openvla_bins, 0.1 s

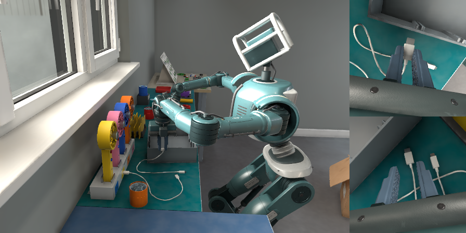R -48 30 1589, -32 93 -19, -86 -20 47, 28. L -52 133 1203, -2 90 44, 99 -4 13, 15. Base. Camera 631, 2 -94 -34

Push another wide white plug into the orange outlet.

128 128 128 128 128 128 65 120 125 128 129 101 124 0 128 128 128
